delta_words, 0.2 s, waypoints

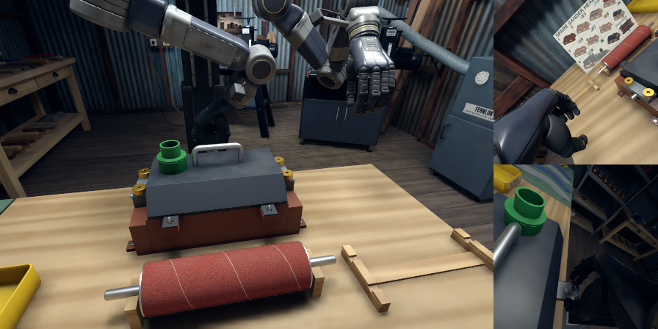R -88 286 596, 0 100 0, -99 0 17, 33, tips 16 23 124, 24 71 125, 6 70 125, -10 41 59, -22 41 53. L 242 160 568, 0 100 0, -5 0 100, 37, tips 14 -21 124, 21 -73 125, 4 -73 125, -12 -74 122, -28 -76 109. Base. Camera 397, 0 48 88, 100 0 0

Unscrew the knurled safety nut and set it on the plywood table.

R right 0 cw 16 open 1t500500500i499499500m500500500r500499504l501499503 L right 0t500500500i500500500m500500500r500500500l500500500 B500500500
